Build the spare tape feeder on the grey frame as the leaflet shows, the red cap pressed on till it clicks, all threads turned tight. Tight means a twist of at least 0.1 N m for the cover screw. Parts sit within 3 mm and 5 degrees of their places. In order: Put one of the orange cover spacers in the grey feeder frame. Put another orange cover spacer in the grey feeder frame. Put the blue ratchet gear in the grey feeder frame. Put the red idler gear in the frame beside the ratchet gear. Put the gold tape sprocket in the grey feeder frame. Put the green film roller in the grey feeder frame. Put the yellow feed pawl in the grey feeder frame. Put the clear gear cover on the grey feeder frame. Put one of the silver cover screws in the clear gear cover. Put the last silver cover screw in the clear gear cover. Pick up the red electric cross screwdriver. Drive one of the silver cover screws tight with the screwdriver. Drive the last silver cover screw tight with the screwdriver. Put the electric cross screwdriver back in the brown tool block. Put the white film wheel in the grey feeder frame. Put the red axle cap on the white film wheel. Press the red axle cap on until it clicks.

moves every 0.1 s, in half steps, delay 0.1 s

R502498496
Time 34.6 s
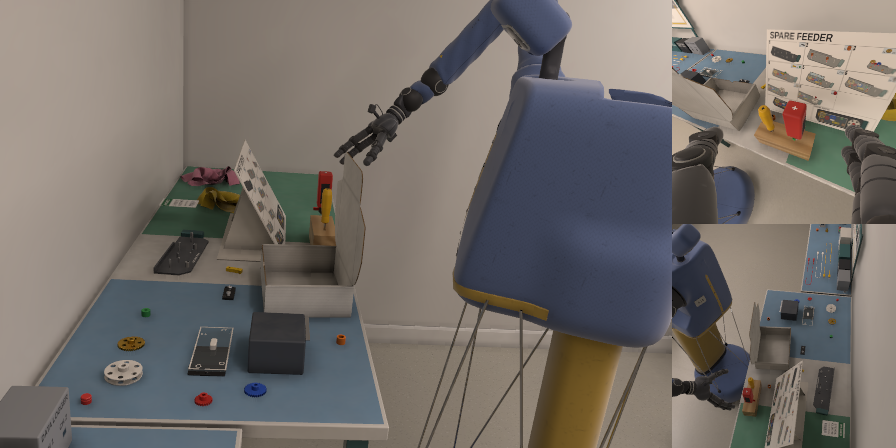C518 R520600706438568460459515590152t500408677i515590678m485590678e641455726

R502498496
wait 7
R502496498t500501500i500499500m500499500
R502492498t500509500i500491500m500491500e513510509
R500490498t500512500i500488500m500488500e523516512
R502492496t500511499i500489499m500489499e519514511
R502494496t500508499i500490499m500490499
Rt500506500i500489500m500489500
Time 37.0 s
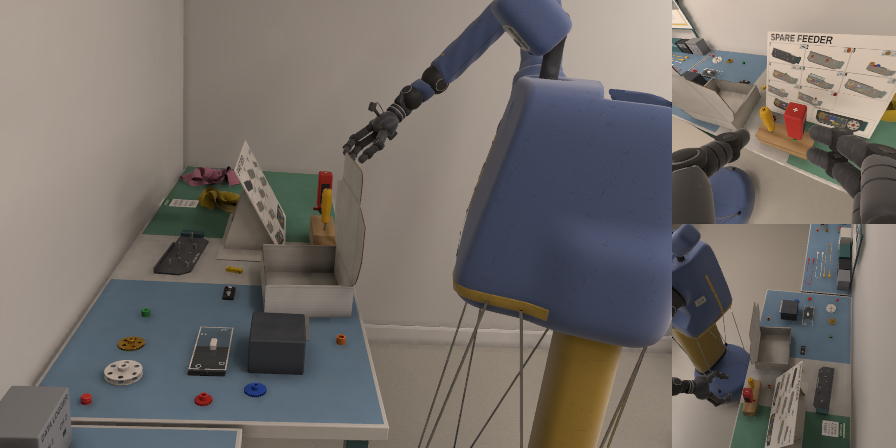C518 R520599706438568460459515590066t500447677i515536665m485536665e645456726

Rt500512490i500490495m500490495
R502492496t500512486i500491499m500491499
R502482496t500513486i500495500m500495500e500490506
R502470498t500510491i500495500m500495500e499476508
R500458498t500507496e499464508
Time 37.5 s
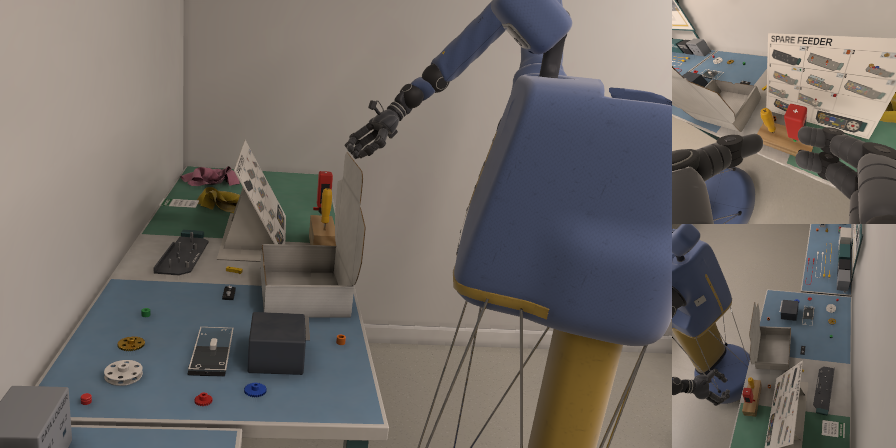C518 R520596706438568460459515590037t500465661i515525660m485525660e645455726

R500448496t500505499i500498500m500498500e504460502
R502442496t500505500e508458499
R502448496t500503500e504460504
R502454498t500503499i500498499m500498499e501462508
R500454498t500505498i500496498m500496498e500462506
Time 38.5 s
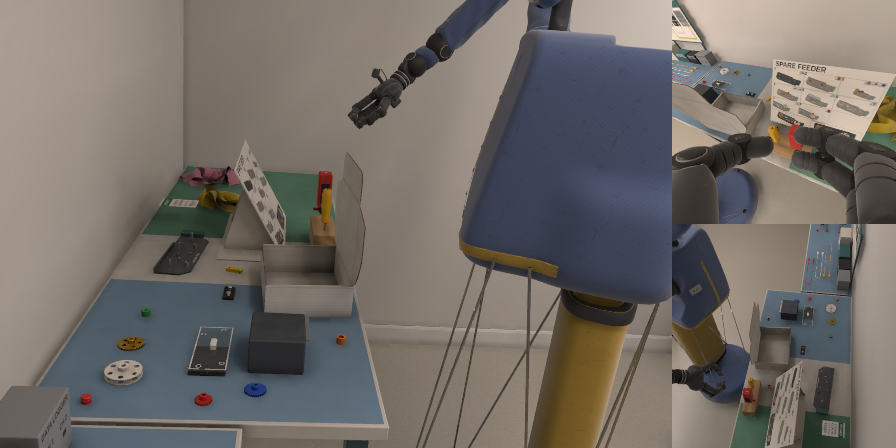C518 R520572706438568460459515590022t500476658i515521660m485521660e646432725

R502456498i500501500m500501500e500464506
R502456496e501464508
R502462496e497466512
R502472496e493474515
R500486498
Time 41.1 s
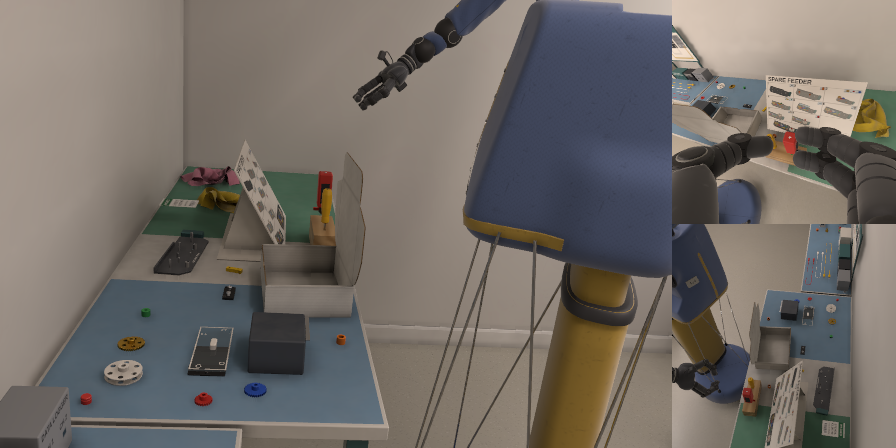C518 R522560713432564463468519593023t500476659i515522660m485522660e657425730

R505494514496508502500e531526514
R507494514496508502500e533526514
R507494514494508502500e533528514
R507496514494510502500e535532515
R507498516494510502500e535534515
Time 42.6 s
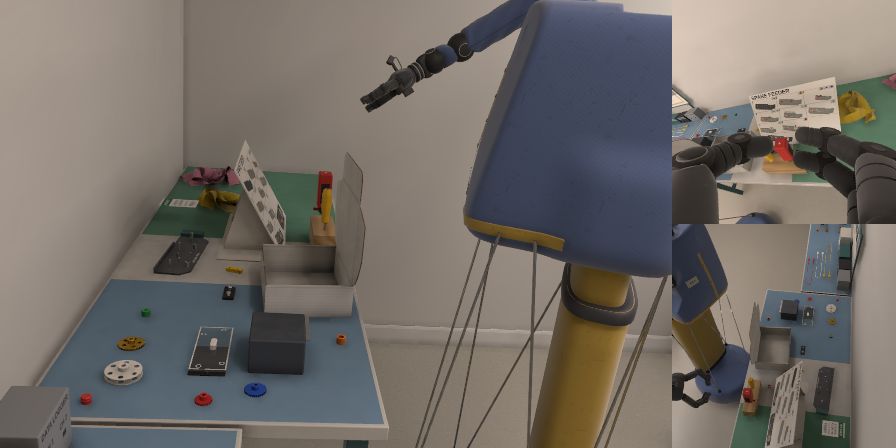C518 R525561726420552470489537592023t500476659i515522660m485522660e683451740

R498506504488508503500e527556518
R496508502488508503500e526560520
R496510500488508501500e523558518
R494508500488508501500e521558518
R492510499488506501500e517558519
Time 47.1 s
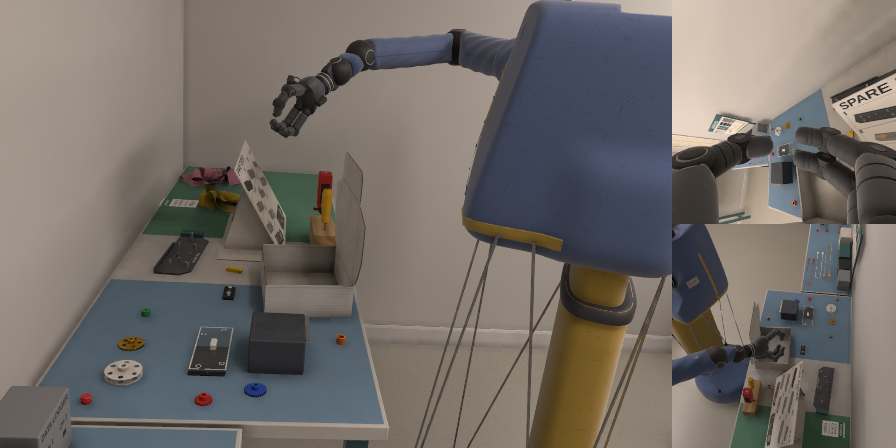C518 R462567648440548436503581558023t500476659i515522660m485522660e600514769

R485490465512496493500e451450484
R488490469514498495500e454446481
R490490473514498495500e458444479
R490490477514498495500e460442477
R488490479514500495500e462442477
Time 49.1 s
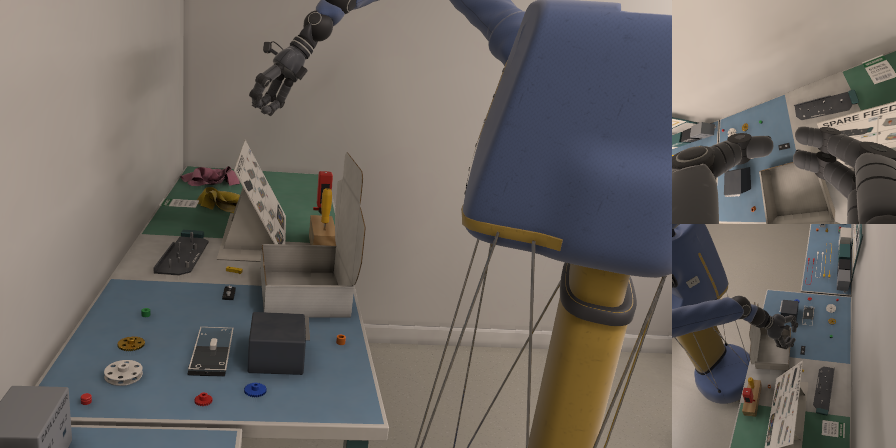C518 R450558642446579471516543589023t500476659i515522660m485522660e568451738

R495480516514506501500e499454466
R495480514514506501500e499458466
R495478514514506501500e502460468
R495478514512506501500e502462468
R495476516512506501500e504462470
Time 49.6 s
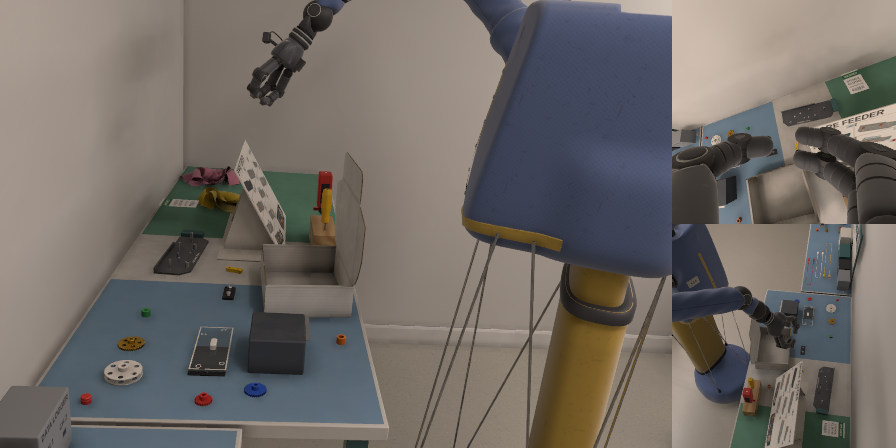C518 R449553647444581483520533592023t500476659i515522660m485522660e568439729

R495478516512506501500e502466472
R497478514510506503500e504470474
R497478514510506503500e504470474
R497478514510506501500e504472474
R497478514510506501500e504474476
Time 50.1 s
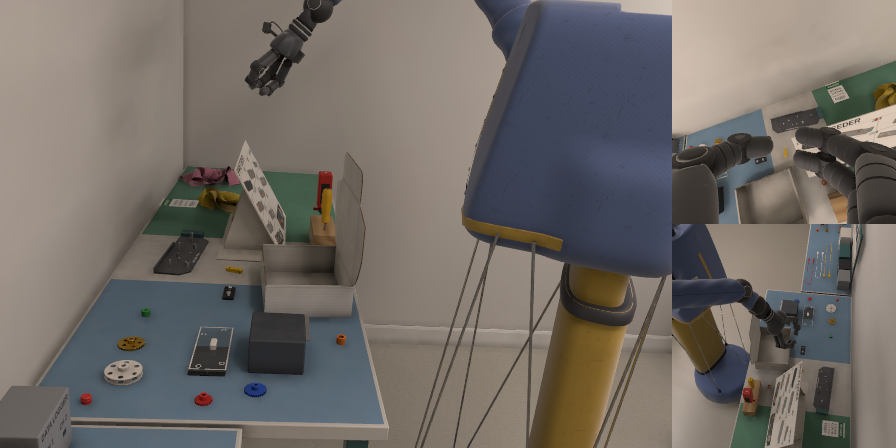C518 R447547653442581495525524594023t500476659i515522660m485522660e570427719

R499478512510506501500e504478478
R499478512508504503500e504480480
R499480512508504503500e505480482
R499482510506504502500e503482482
R499482510506504502500
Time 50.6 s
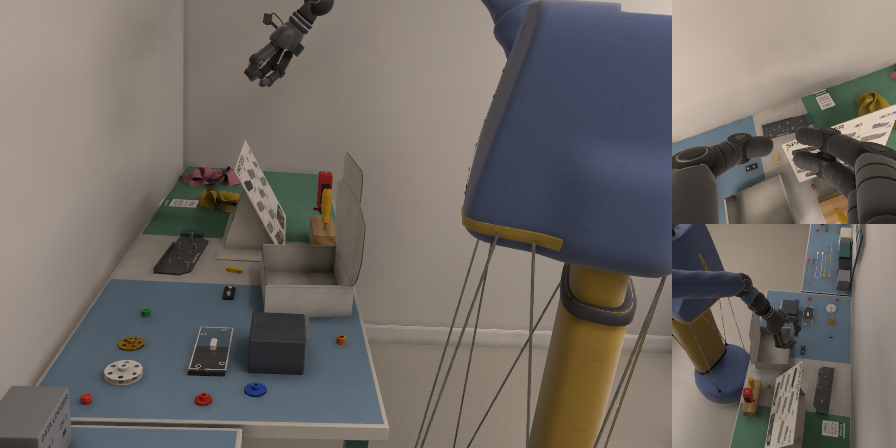C518 R446543657440580503528518594023t500476659i515522660m485522660e572420712

R499482508506504502500
R501486508506504502500e501490488
R500486506e503488486
R500486504504502502500e503492490
R500488502504502502500e500496494
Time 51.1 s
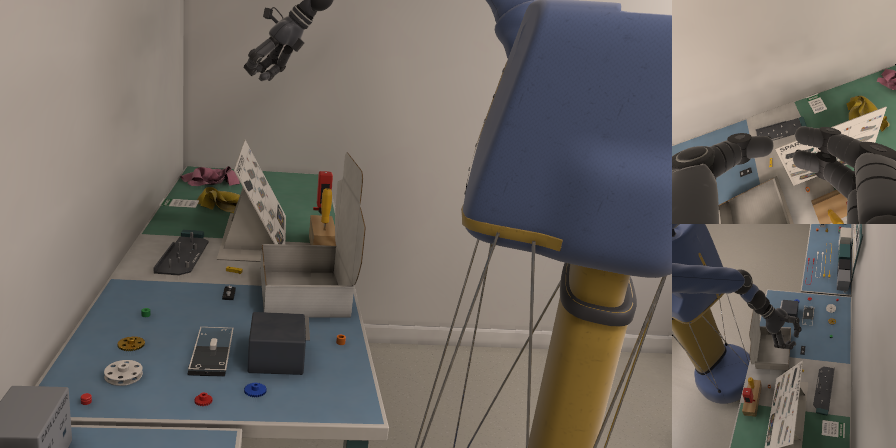C518 R446540660440579507531515594023t500476659i515522660m485522660e573417709

R502492500
R500492500502502500500
R502494500
hold
hold
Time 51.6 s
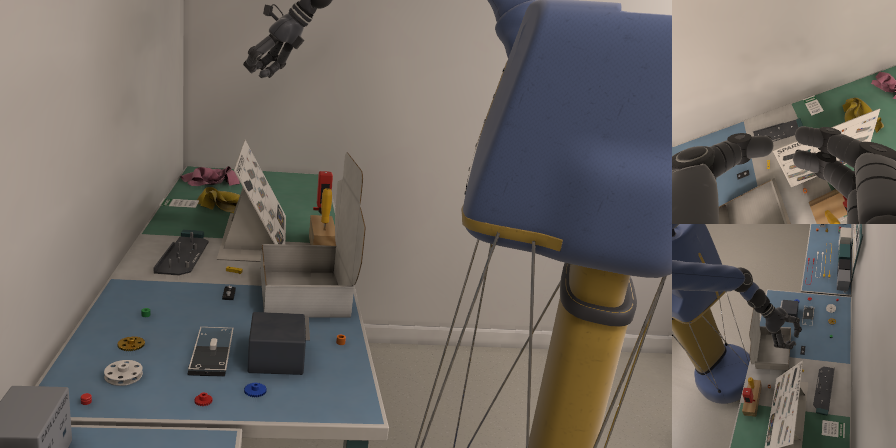C518 R446538661440579509532513594023t500476659i515522660m485522660e573416707

hold
B500500501
B500500509
B500500521
B500500534
B500500546
B500500556
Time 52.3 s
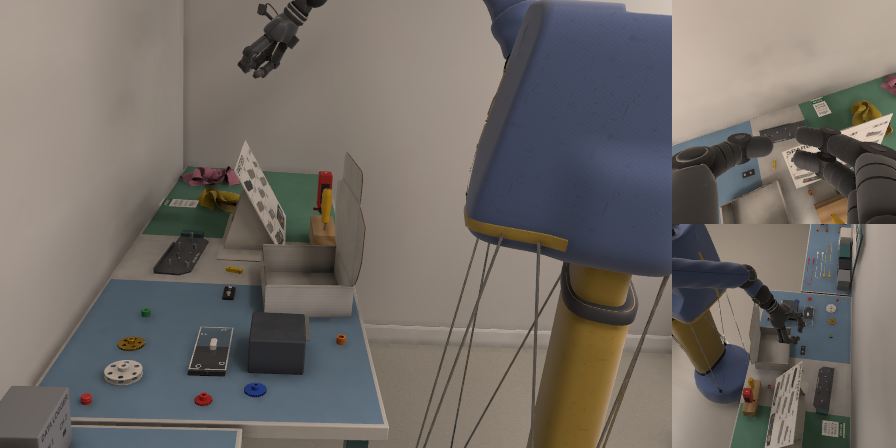C518 R441538651439579506526513596023t500476659i515522660m485522660e566416704

B500500565
B500500572
B500500577
B500500579
B500500578
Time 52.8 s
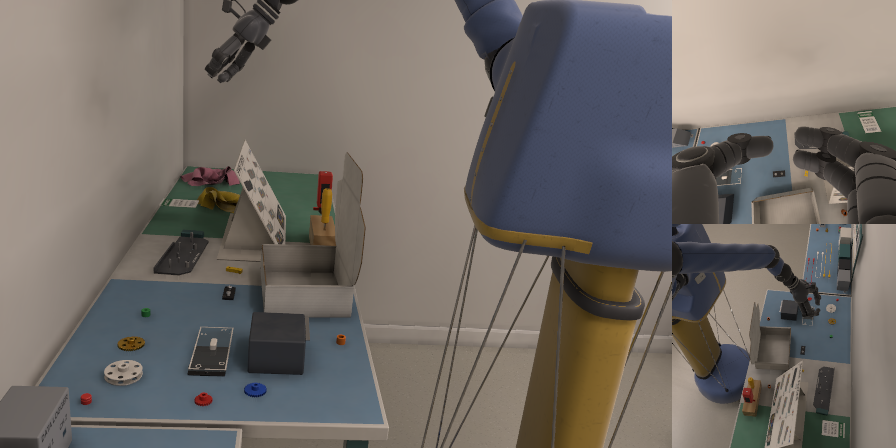C518 R427538605440579491503513599023t500476659i515522660m485522660e535416687

B500500576
B500500570
R503496499 B500500562
R503496499499500502500 B500500552
B500500541
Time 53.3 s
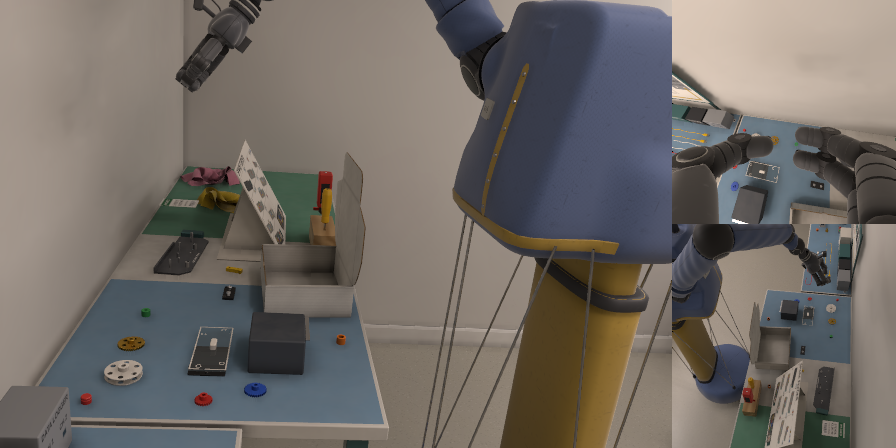C518 R424539553444579476477513597023t500476659i515522660m485522660e508415660

B500500528
B500500515
hold
hold
hold
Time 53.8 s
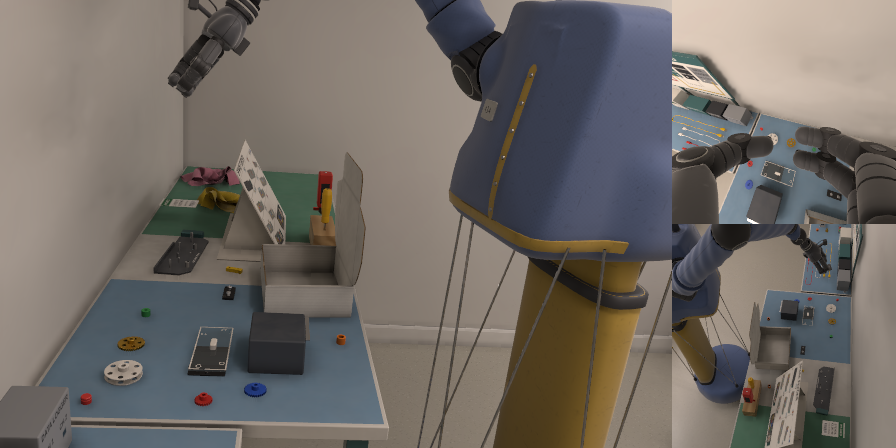C518 R427538535446579471468513594023t500476659i515522660m485522660e500416650

hold
hold
E497500
E480501
E449503
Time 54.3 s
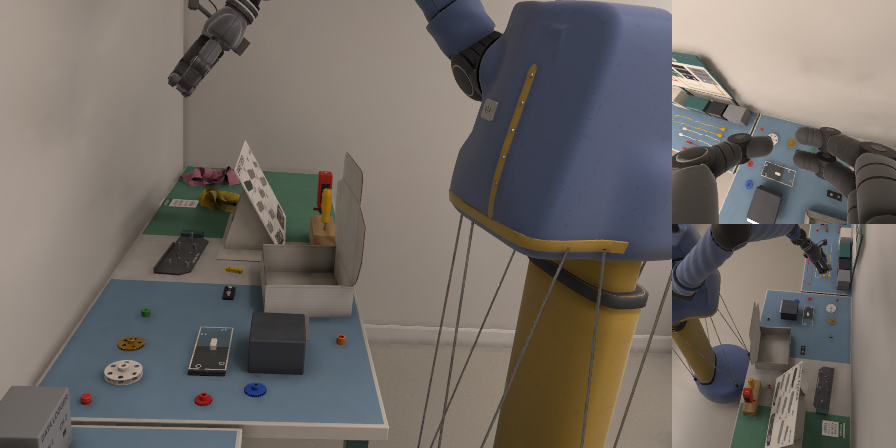C518 R427538535446579471468513594023t500476659i515522660m485522660e500416649

E414506
E386508
E371509
E374508
E393507
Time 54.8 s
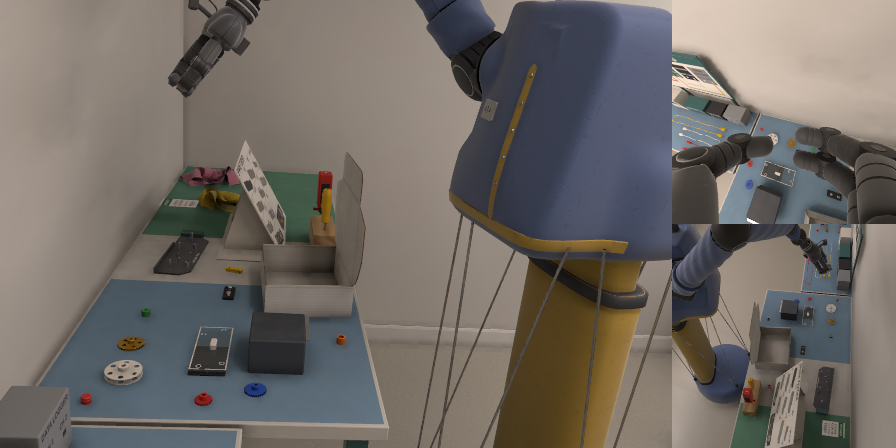C518 R427538536446579471468513594023t500476659i515522660m485522660e500416650

E428504
hold
hold
hold
hold
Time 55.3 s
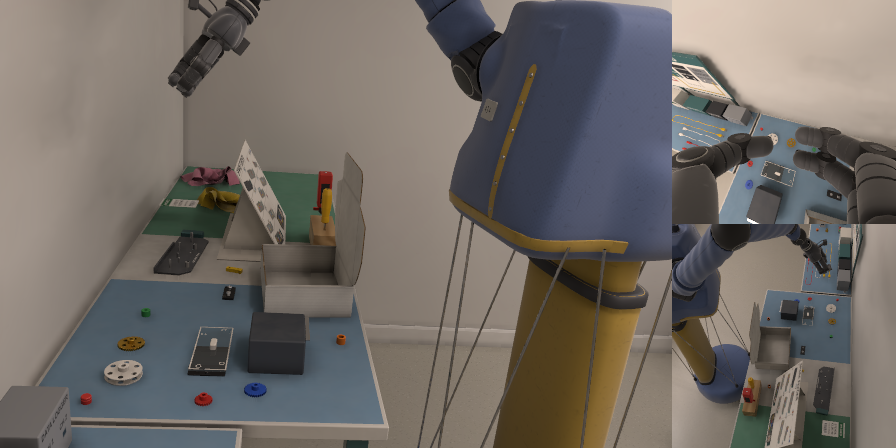C518 R427538536446579471468513594023t500476659i515522660m485522660e500416650

hold
hold
R504490499e493510512
R506484499e488516519
R510484500e485518522
R520494497e480524519
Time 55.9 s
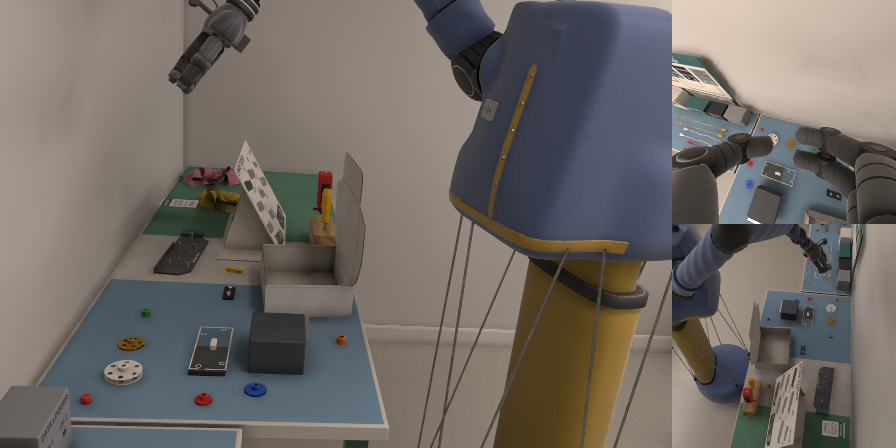C518 R427537536446579471469513594023t500476659i515522660m485522660e500417651

R536524495e453552526
R550554496498500500500e429580530
R559580498e433574514
R561590497496500501500e451552494
R565592494494498501500e460540481
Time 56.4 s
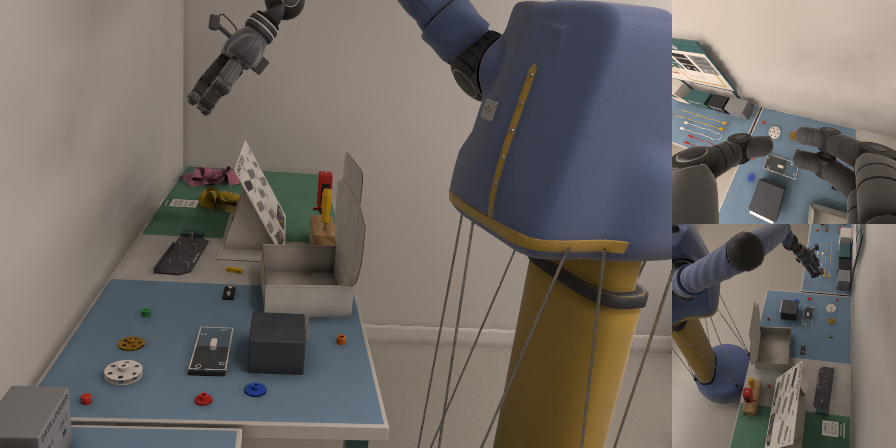C518 R437549536446578470469514594023t500476659i515522660m485522660e488429656

R566592494494498499500e459540477
R565594496
R561596497498500499500
R561596497497498497500e452556462
R559594498497498497500e454558462
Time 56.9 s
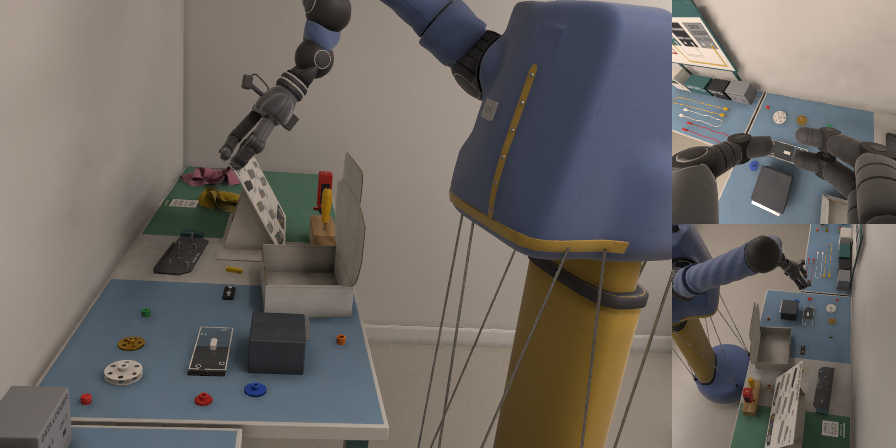C518 R453574535446577466468518593023t500476659i515522660m485522660e478439646

R561592497497498497500e454560456
R565594498497498497500e453566450
R567590498499498494500e457564449
R568590502503500489500e457570453
R566584502510500483500e453592475
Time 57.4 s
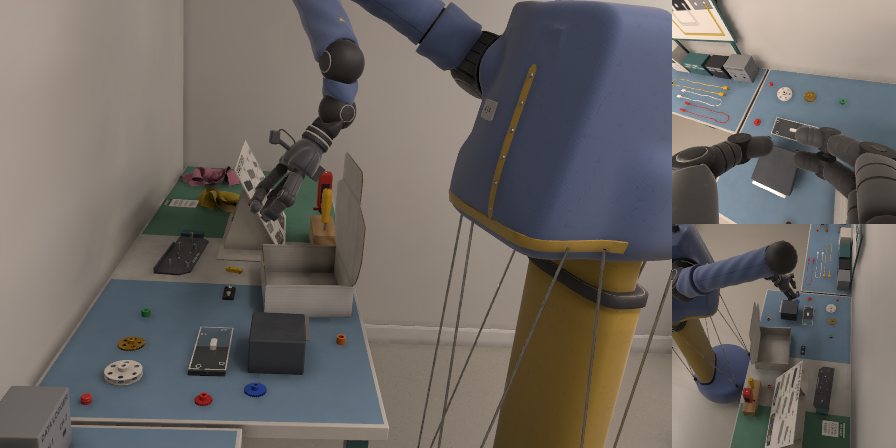C518 R471602535451580465468521592023t500476659i515522660m485522660e464457627

R569584504515500478500
R570584508518500473500
R572580507520500472500
R574578507522500472500
R574580509522500472500e484554450
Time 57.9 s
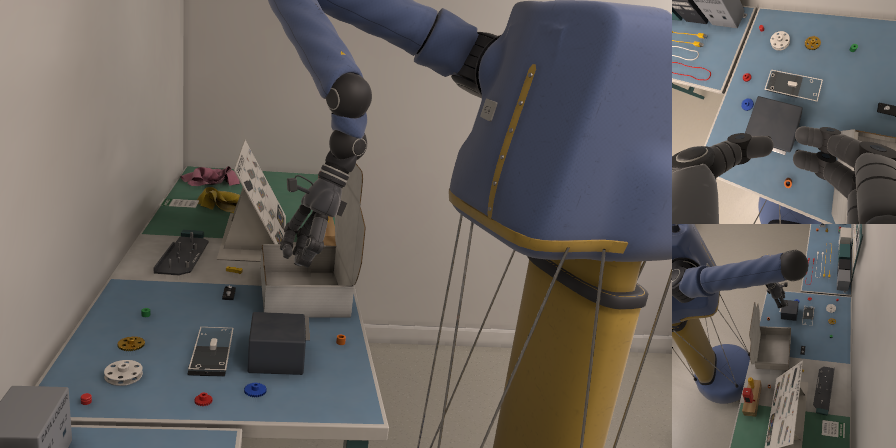C518 R487622537469592477472514595023t500476659i515522660m485522660e458471617

R575582510522500472500
R573580511522500474500
R571580511521502476500
R568580510519502479500
R555570507516500482500e485600481
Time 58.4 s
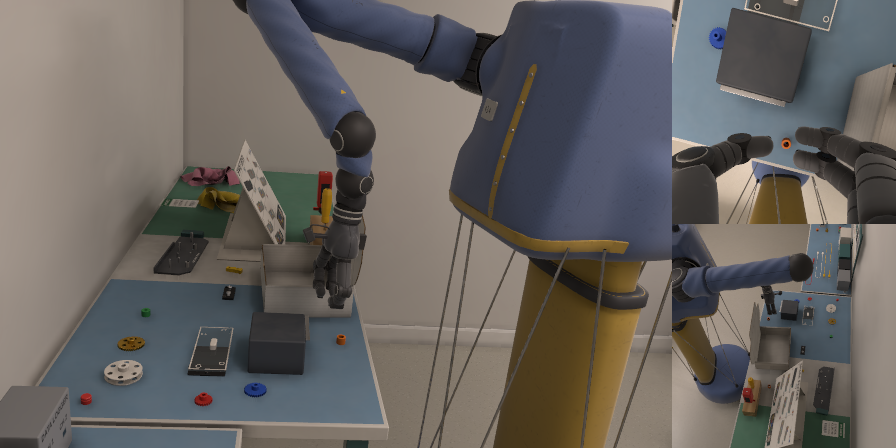C518 R506644540491599495475502597023t500476659i515522660m485522660e454488601

R540558505513500486500e486594495
R526538504508500492500e492564500
R511518501
R506506499
hold
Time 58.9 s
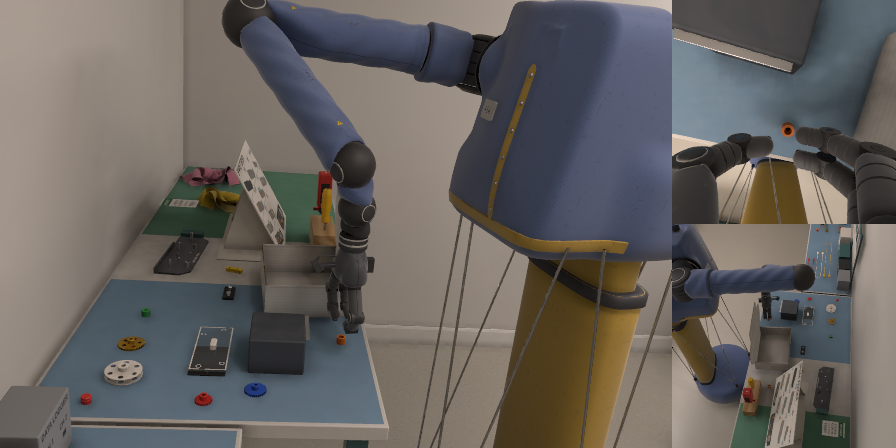C518 R514656542499600503474497597023t500476659i515522660m485522660e452506597

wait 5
R501498498
hold
hold
R502498500
hold
R502502500
R502508500
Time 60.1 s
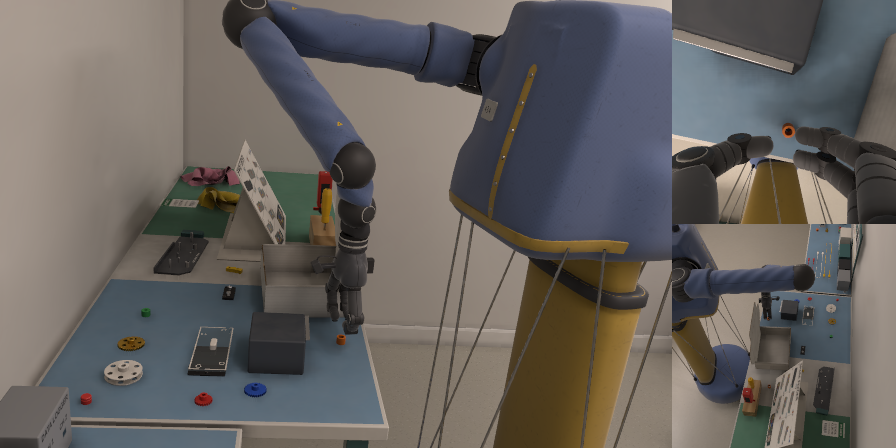C518 R513656541499600503474497597023t500476659i515522660m485522660e452506597

R502516500
R500522502
R500526502
R500526502e494544518
R502524501e493554529
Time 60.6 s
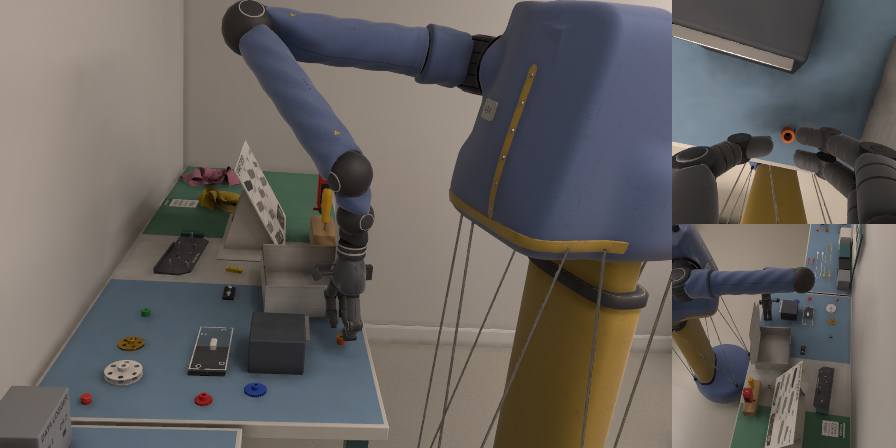C518 R513661542499600503474497597023t500476659i515522660m485522660e451511597

R502522501e493552529
R502516500e496534517
R502508500
hold
hold
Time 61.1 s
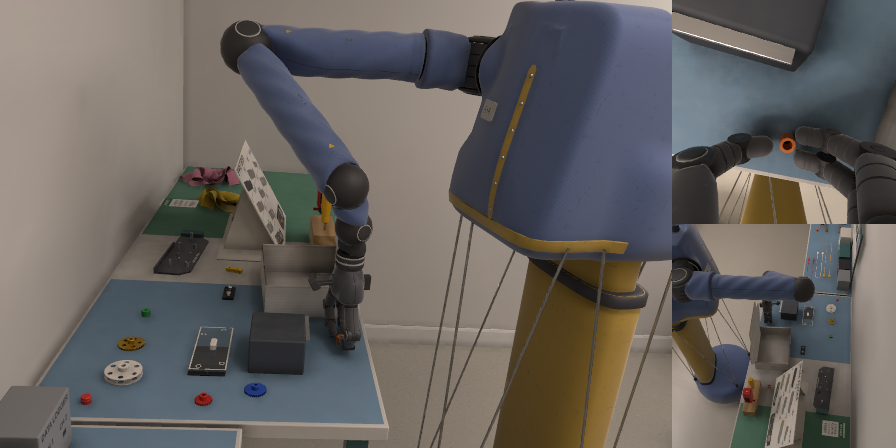C518 R513666543499600503474497597023t500476659i515522660m485522660e450521601

hold
hold
R502500500
R501504498
R503506497
R504508499
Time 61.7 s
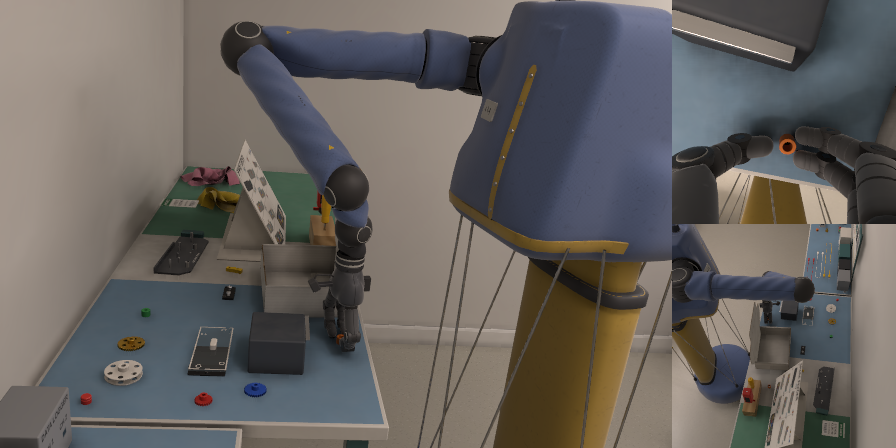C518 R513667542499600503474497597023t500476659i515522660m485522660e450521601

R504508499
R502508500
R502498500
R502496500
hold
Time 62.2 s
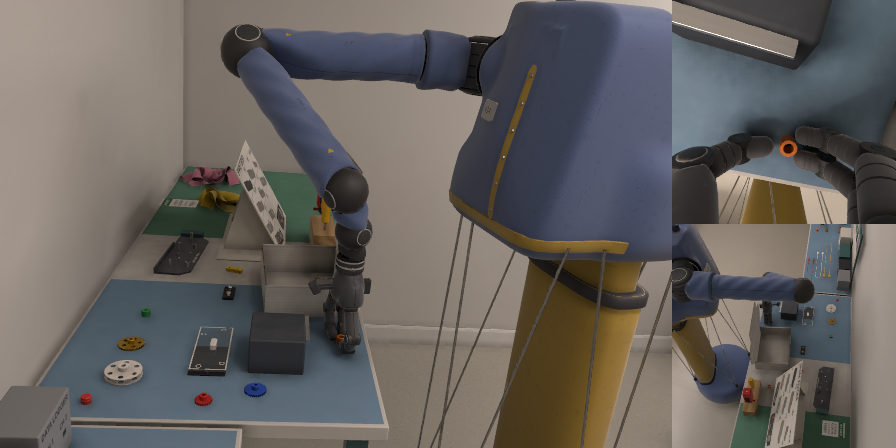C518 R513668542499600503474497597023t500476658i515522660m485522660e450522601

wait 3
Rt500504500i500497500m500497500
Rt500505500i500495500m500495500
Rt500505500i500495500m500495500
Rt500504500i500495500m500495500
Rt500503500i500495500m500495500
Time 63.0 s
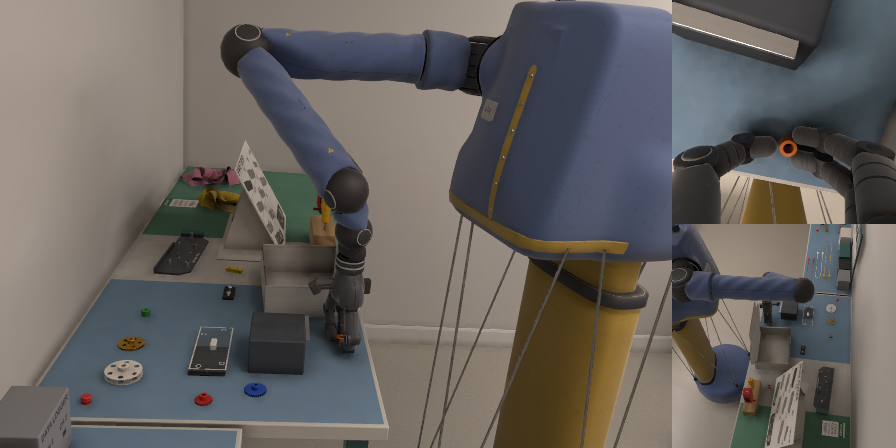C518 R513668542499600503474497597013t500481659i515517660m485517660e450522601

Rt500503500i500495500m500495500
Rt500499500i500499500m500499500
Rt500501499i500499499m500499499
Rt500502498i500499498
hold
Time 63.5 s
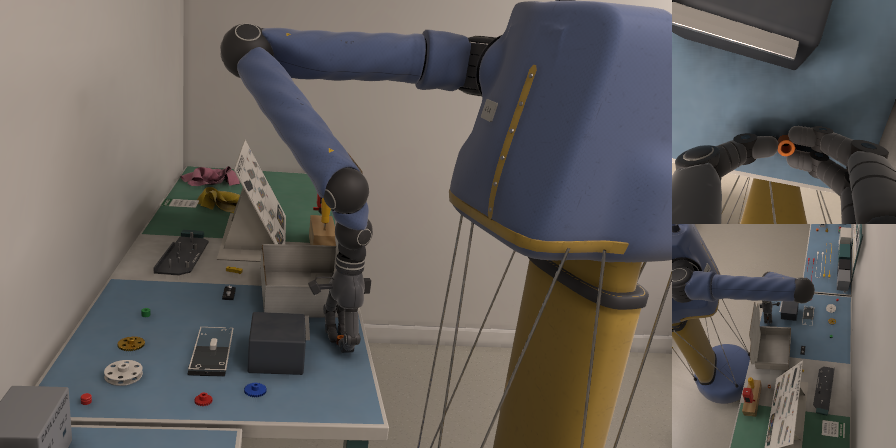C518 R513668542499600503474497597009t500482659i515514660m485514660e450522601

Rt500503499i500497499m500498499
hold
Rm500497499
hold
R501494498
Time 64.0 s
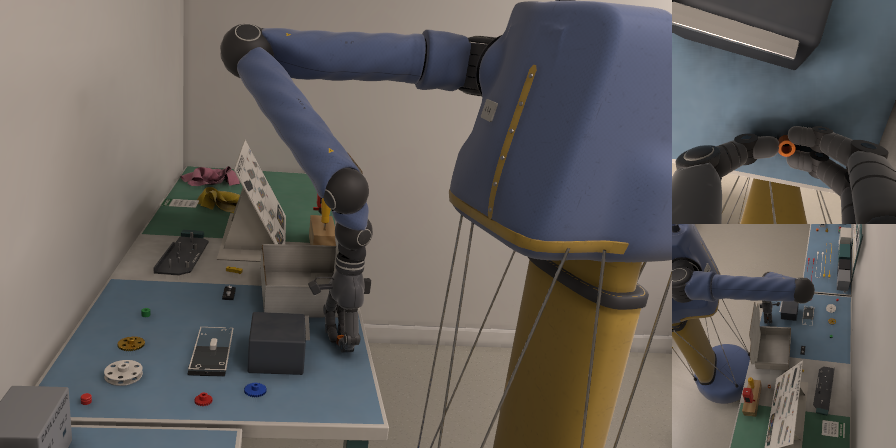C518 R513668542499600503474497597008t500483658i515514660m485514660e450522601

R501488498
R498478500
R493468506500502500500
R475454516500508500500
R456442529500512500500
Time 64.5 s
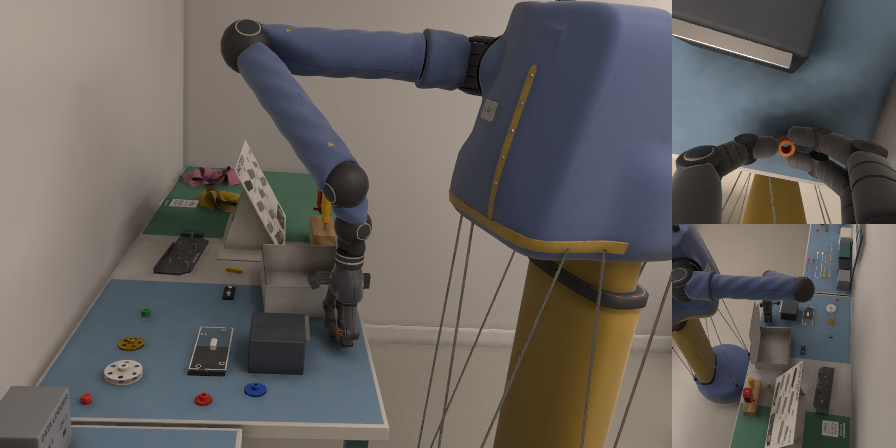C518 R512665543499600503475497597008t500483658i515514660m485514660e450519603

R438438540500516500500
R430436548502518500500e501436605
R423444554502520500500e506440610
R421452556500520500500e513450610
R418466561500520500500e516464614
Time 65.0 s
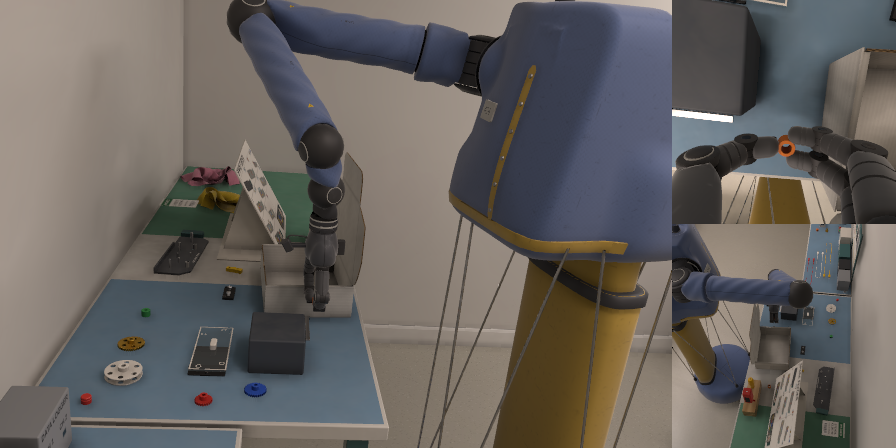C518 R496650554500600503489497599008t500483658i515514660m485514660e450504626

R417476566502518501500
R416484568502518501500
R416490568500520500500e523510610
R418496568500520500500e525536617
R416500568500520502500e528558621
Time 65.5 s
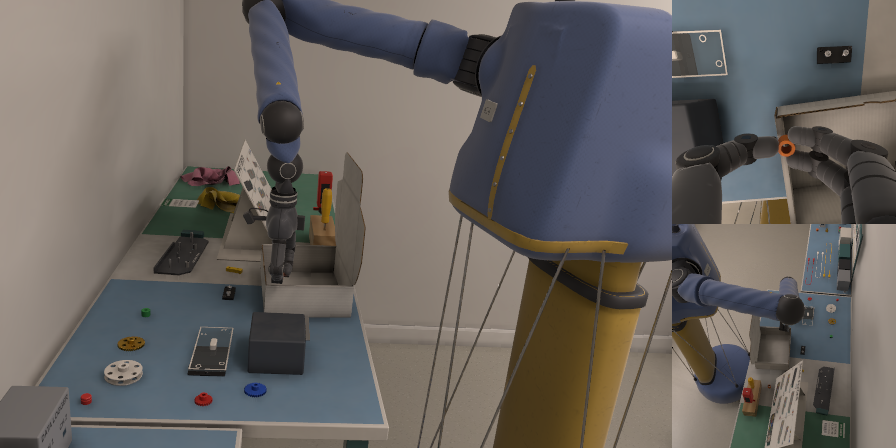C518 R471644573501600503508497600008t500483658i515514660m485514660e456500661

R418502568500520502500e529552602
R418502568502520501500e527526576
R417504566502518501500e525510558
R417506566500518502500e524504554
R415506566500520502500
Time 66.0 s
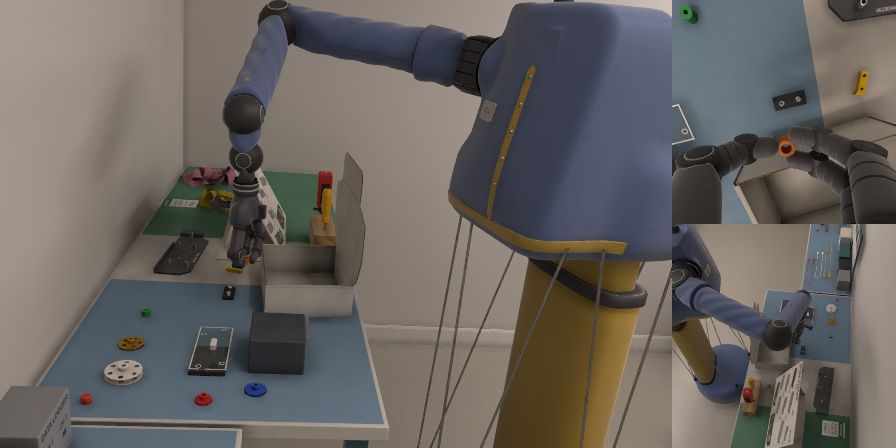C518 R451645590502600503524497597008t500483658i515514660m485514660e462507679

R415510566500520502500
R415514566500520502500
R415514564500520502500
R417516564500520502500
R419518563502520501500e504512509
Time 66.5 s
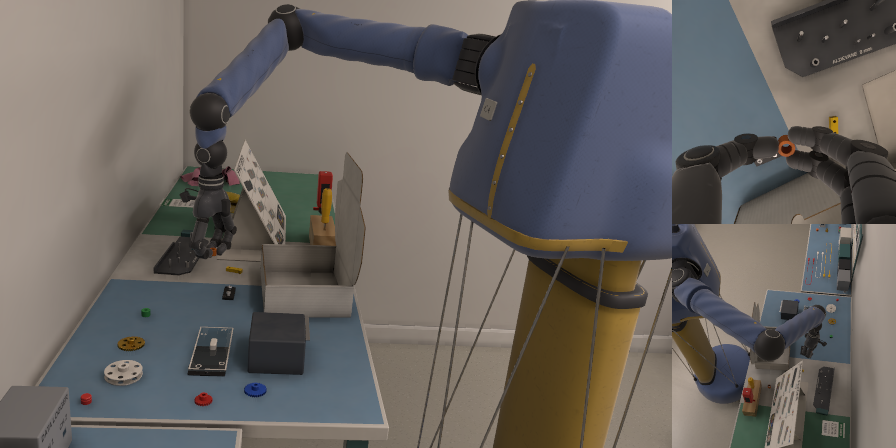C518 R426649609502600503543497590008t500483658i515514660m485514660e467510690

R420522561502520501500e498514499
R427524555500518502500
R446524542500514502500
R468526529500508502500
R484518510500504502500
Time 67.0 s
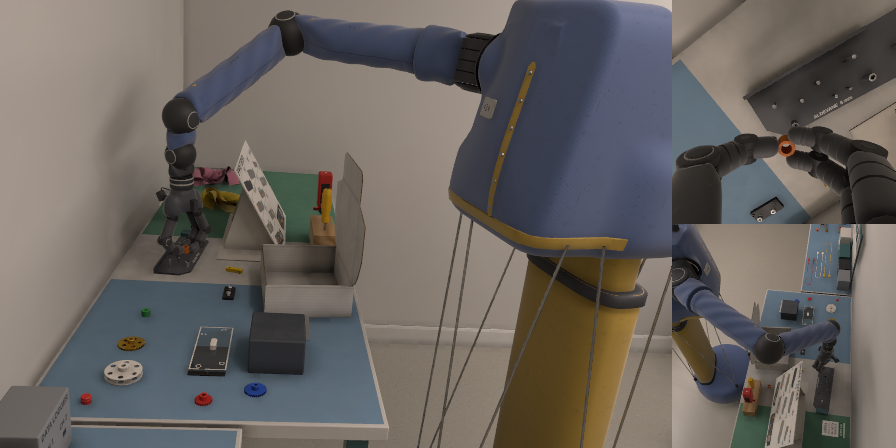C518 R407656624503600503556496583008t500483658i515514660m485514660e467514690

R496510501
R503504497
hold
hold
hold
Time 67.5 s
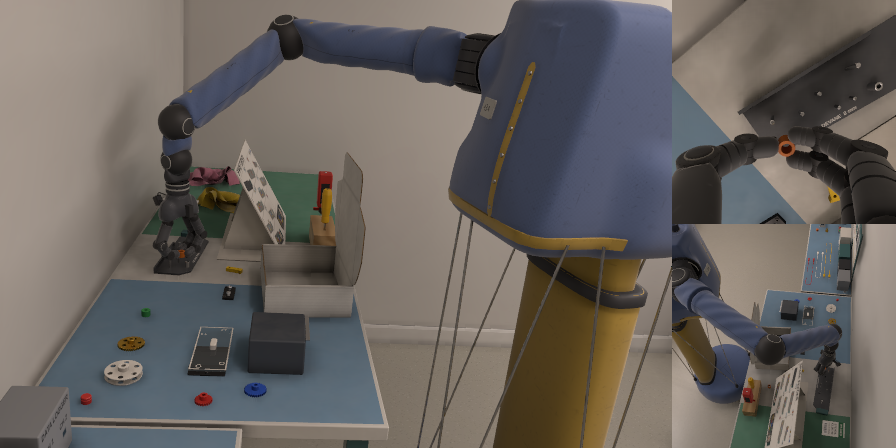C518 R406659625503600503557496582008t500483658i515514660m485514660e466515689

hold
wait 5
R506498501
R509502504
R514506507
R518508508
